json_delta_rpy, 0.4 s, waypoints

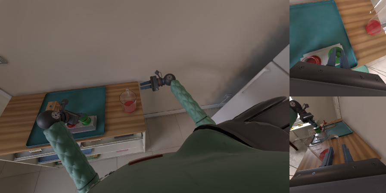R 660 -247 142, 31 92 -25, 95 -32 -1, 28. L 598 197 139, 39 -40 -83, -70 -71 1, 13. Base. Camera 125 -33 825, 53 -23 -82, -41 -91 0

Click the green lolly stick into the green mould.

{"right": {"position": {"x": 0.2, "y": -0.1, "z": -0.1}}, "left": {"position": {"x": 0.0, "y": 0.1, "z": -18.3}, "rotation": {"roll": 0.4, "pitch": -0.3, "yaw": 0.3}, "grip": 0.00}, "base": {"forward": 0.2, "left": 0.2, "turn_left": 0.0}}
